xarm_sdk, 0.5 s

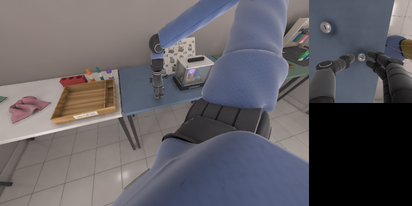R 488 -495 41, -4 2 -100, -86 51 4, 33, tips 0 -28 177, 15 27 178, -15 27 178. Base. Head -47 48. Camera 108 -65 594, 45 -48 -75, -73 -69 0
arm.set_servo_cartesian([487.9, -494.5, 41.1, 177.8, -0.3, -120.9])
arm.set_gripper_position(184)
arm.move_thumb(0.0, -28.1, 176.7)
arm.move_index(15.2, 27.3, 178.5)
arm.move_middle(-15.2, 27.4, 177.8)
base.move(0.0, 0.0, 0.0)
head.move(-46.7, 48.3)

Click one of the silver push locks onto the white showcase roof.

arm.set_servo_cartesian([487.5, -493.6, 28.3, 177.9, -0.1, -120.9])
arm.set_gripper_position(70)
arm.move_thumb(0.0, -20.1, 176.4)
arm.move_index(15.2, 17.5, 177.8)
arm.move_middle(-15.2, 16.3, 178.0)
